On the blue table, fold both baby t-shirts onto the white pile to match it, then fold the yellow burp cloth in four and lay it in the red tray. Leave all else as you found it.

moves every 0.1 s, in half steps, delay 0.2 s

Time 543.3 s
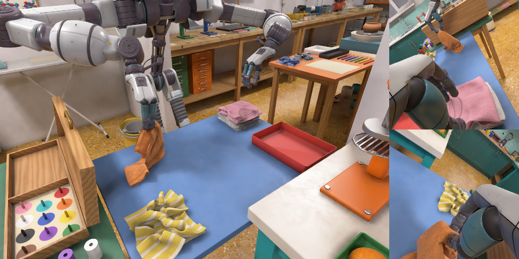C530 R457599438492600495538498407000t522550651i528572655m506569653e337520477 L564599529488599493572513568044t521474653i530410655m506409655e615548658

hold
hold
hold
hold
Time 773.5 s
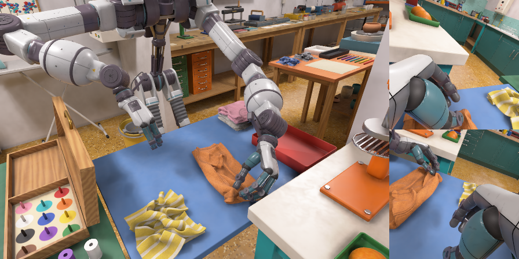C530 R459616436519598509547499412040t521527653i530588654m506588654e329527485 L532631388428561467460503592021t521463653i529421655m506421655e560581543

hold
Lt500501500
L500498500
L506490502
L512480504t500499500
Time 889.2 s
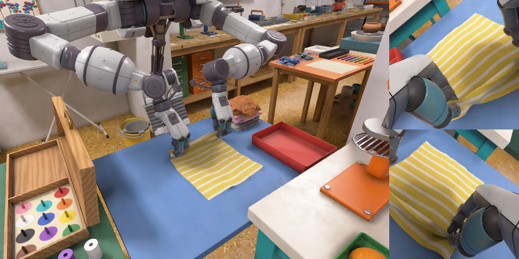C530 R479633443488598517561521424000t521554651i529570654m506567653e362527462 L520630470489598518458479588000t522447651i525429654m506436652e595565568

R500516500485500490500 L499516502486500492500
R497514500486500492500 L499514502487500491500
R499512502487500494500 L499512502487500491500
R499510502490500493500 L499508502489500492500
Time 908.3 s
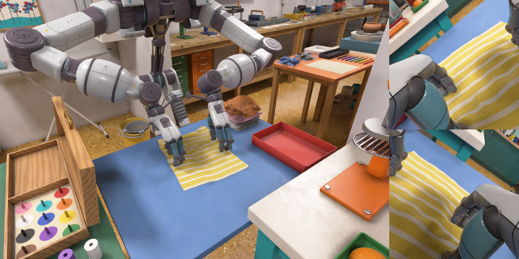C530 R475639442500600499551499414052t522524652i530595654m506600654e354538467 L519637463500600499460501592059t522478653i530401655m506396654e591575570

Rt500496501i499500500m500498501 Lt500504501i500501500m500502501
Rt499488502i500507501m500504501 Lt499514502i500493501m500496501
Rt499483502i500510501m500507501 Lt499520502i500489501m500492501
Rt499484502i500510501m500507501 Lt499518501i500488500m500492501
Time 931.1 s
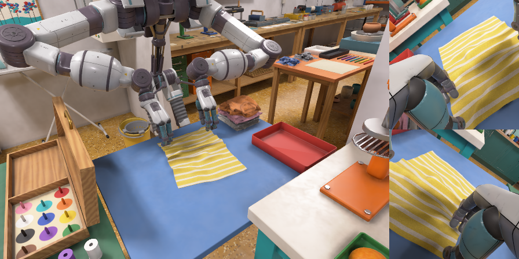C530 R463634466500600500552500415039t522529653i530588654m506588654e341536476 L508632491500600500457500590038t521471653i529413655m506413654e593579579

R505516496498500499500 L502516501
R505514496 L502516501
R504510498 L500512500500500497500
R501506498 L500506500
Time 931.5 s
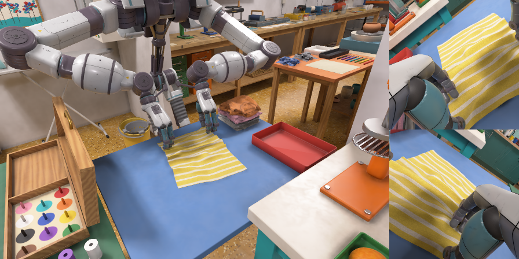C530 R464637465501600499552499415039t522529653i530588654m506588654e342538475 L508635491500600499457501590038t521471653i529413655m506413654e593581580

hold
R500500500
hold
L500502500
R500502500
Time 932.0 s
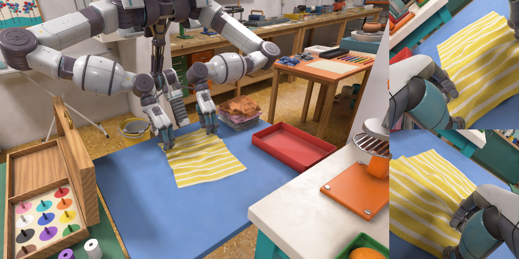C530 R465638465501600499552499415039t522529653i530588654m506588654e343539474 L508637491502600499457501590038t521471653i529413655m506413654e592582580

R500504500 L500504500
R500506500 L500504500
R500506500 L500506500
R500506500 L500506500
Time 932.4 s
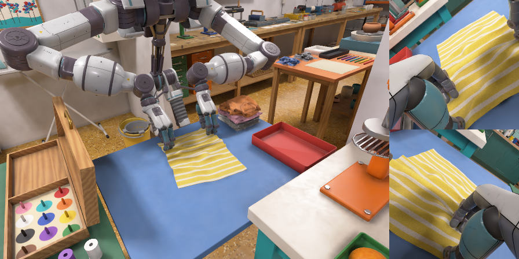C530 R465639465501600499552499415039t522529653i530588654m506588654e343539474 L508637491501600499457501590038t521471653i529413655m506413654e592582580

hold
Lt500500501
Rm500499500
hold
Rt500499500
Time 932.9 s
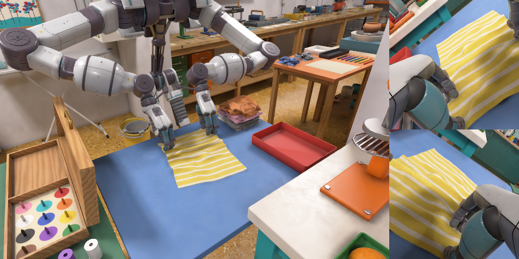C530 R465639465501600499552499415038t521529653i530588654m506588654e343539474 L508637491501600499457501590038t521471653i529413655m506413654e592582581

Lt500501500
Rt500499501
Rt500500501i500499500m500498500 Lt500499500i500502500m500502500
Rt501504500i500497500 L499504502t500495500i500503500m500501500
R497506500t502516497i500489498m500494499 Lt501487497i500508498m500504499
Rt503529491i500481495m500490497 L499504502t502475493i500515496m500508497
R499504502t503534488i500479493m500488496 L500504503t504467488i500521493m500512496
R499502502t502524491i500484495m500490497 L500502503i500517495m500510497
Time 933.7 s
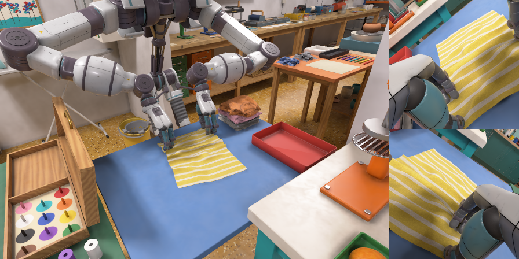C530 R465639465500600499552499415031t522533653i530584654m506585654e343539474 L508637491501600499457501590031t521467653i529416654m506414654e592582581

R498502503t501514495m500493498 L499502502t501488496i500509498m500506499
R498504503 L498502503t498520508i500490505m500494504
R498504503t501512496i499488497m500496500 L498502503t498518507i500493504m500496504
R498506503t501510497i499488497 L499502502t499511505i500495502m500497502
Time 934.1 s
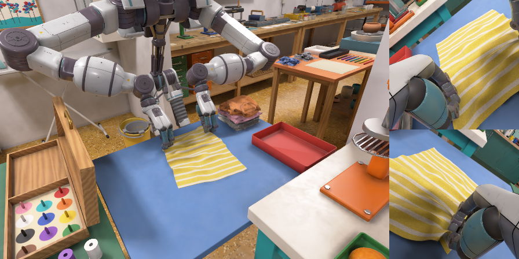C530 R464640465501600499552499415000t523554647i530572651m506572651e343539474 L508638492501600499457501590000t523443646i530430651m506426651e592583581

Rt501511496i499487496m500496500 L499506502t500504502i500497501m500499501
R498508503t501511496i499487496 L500508503i500500501m500503501
R498508503t501513495i500486495m501496499 L500506503t501495499i500504499m500502500
R498506503t502515494i500484495m501495499 L500506503t502483494i500513496m500507498
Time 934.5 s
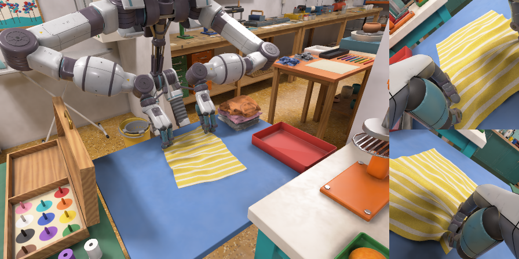C530 R464640466501600498552498415000t523554648i530572653m506570651e343539475 L507638492501600499457502590011t522455652i530425654m506423654e592583581

R495506504t502518492i500482493m501494498 L498506503t503470488i500521492m500510496
Rt502521491i499481493m500493498 L499504502t503473488i499518493m500509496
R498506503t502522490i499480492m500493497 L499502502i499516493m500506497
R498506503 L500502503t504479490i499517493m500504499
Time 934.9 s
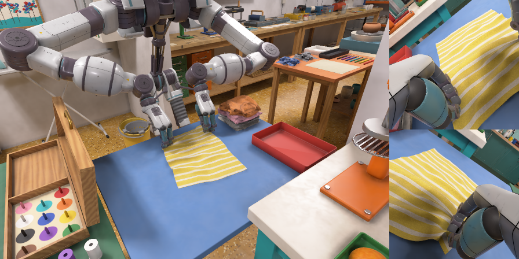C530 R464639466501600498552498415000t523554649i530572653m506569652e342539475 L507638493501600499457502590000t523447650i530432652m506427653e592583582

R500500500500500500500t502523489i499479491m501493497 L500500500t500512505i501496502m500494504
Lt500509505i500499502m500498504
Lt500506504i500500502m500500503
Ri498479491 Lt500500502i500502501m500503501
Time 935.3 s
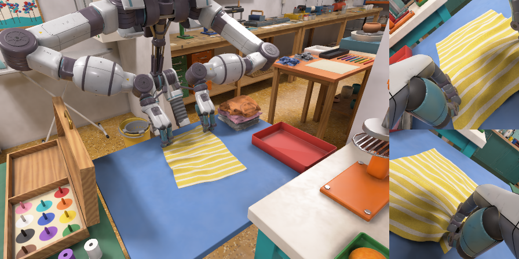C530 R464639467501600498552498415000t523554649i531571654m506566651e342539475 L507638493501600499457502590000t521444649i530431653m506433652e592583582

Lt500498501i500504500m500505500
Lt500497501i500506500m500505500
Lm500505500
Lt501497500i500507499m500505500
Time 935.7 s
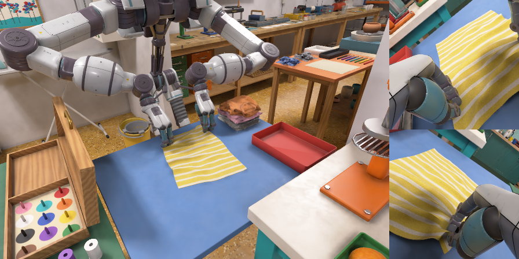C530 R464639467501600498552498415000t524554649i532571654m507566652e342539475 L507637493501600499457502590000t521448653i530431655m506433655e592583581

Lt502486495i499512496m500505498
Lt504472488i498521491m501509495
Lt505461481i498528487m501513493
hold
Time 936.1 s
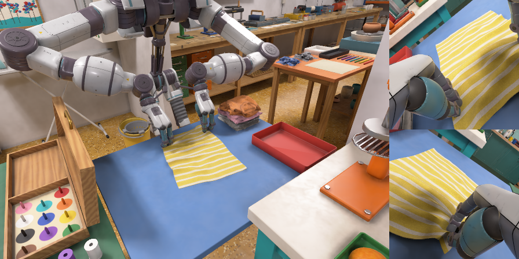C530 R464639467501600498552498415000t524554649i532571654m507566652e342539475 L507637493501600499457501590000t521447654i530434656m505438655e592583581

Lt507463482m502511494
hold
hold
hold
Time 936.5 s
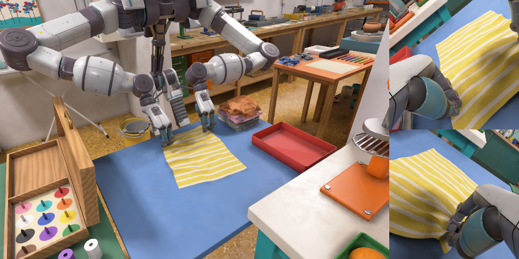C530 R464639467501600498552498415000t524554649i532571654m507566652e342539475 L507637493501600499457502590000t519444653i530435656m504441654e592583582

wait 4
L500502500
L500498500
L500496497t505475488i499520491m501505496
L500492497t503489496i499511496m501501499
L500492500t501505500i499498500m500494501
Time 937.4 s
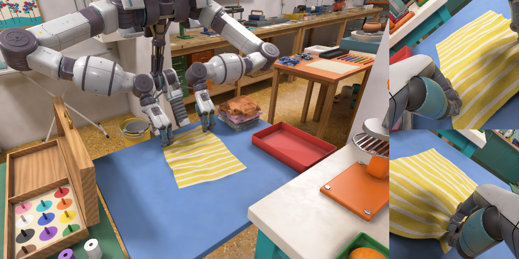C530 R464639467501600498552498415000t524554649i532571654m507566652e342539475 L507637493501600499457501590000t520444653i530435656m505440654e592583582

L502492501t500503500i497501499m500497501
L500494500t500505500i499499499m500495501
L500494500t501502500i499501499m500498500
L499494502t501504500i500497500m500496500
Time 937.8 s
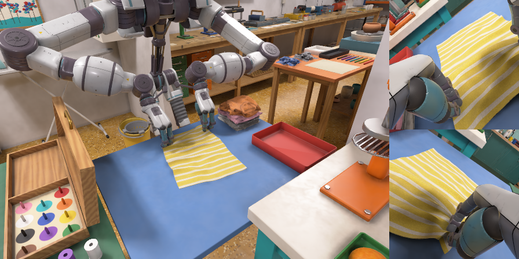C530 R464639467501600498552498415000t524554649i532571654m507566652e342539475 L507636493502600499457501590000t521448653i530434656m506436654e592583581

L499494502t501501500i500499500m500499500
L499494502t501504500i500496500m500496500
L499494502t500501500i500499500m500498500
L499494504499500502500t500505500i500496500m500495500
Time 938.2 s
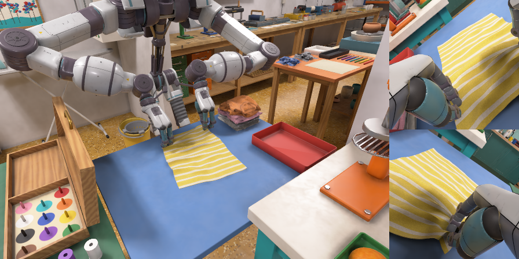C530 R464639467501600498552498415000t524554649i532571654m507566652e342539475 L507634493501600499457502590000t521451653i530432655m506433655e592582581

L498494506t500501500i500499500m500499500
L498496506t500505500i500496500m500496500
L497498505t500501500i500499500m500499500
L493500503t500504500i500496500m500496500
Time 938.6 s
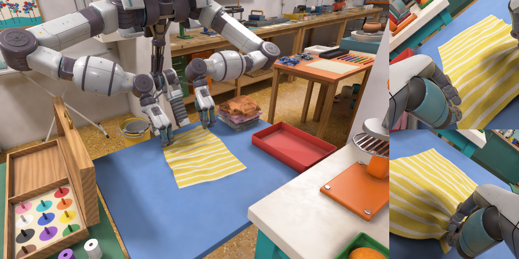C530 R464639467501600498552498415000t524554649i532571654m507566652e342539475 L507633494501600498457502590005t521455653i530429655m506429655e592582582

L493502500t500507500i500493500m500493500
L496502499t500510500i500490500m500490500
Lt500511500i500489500m500489500
Lt500511500i500489500m500489500
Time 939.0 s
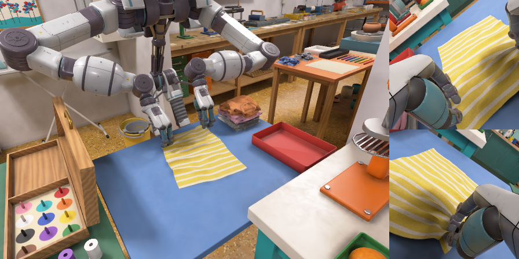C530 R464639467501600498552498415000t524554649i532571654m507566652e342539475 L505633495501600498457502590013t521459653i530425655m506425654e592583581

Lt500510500i500490500m500490500
hold
hold
hold
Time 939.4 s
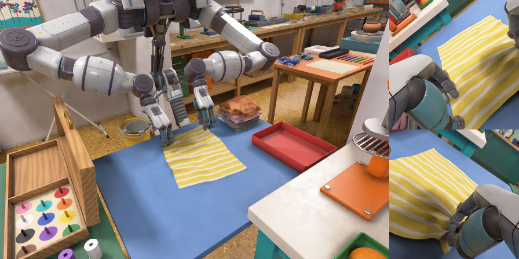C530 R464639467501600498552498415000t524554649i532571654m507566652e342539475 L505633495501600498457502590040t521472653i530412655m506411654e592583581

L498502499
L498506499
L497510498500498500500e498500496
L497512498
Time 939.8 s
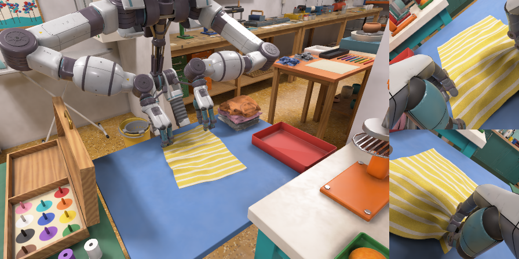C530 R464639467501600498552498415000t524554649i532571654m507566652e342539475 L505633495501600498457502590046t521475653i530408655m506408655e592583581

L497510498500498500500
L497512498502498501500
L498510496
L497508498500498500500
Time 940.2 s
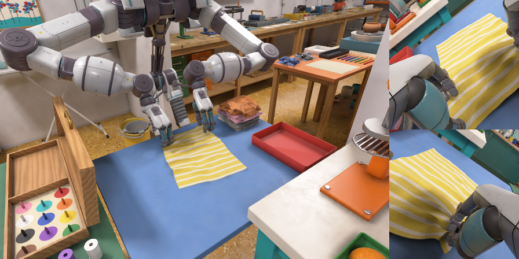C530 R464639467501600498552498415000t524554649i532571654m507566652e342539475 L504635494501600499455501589046t521475653i530408655m506408655e591584580

hold
hold
hold
L500502500
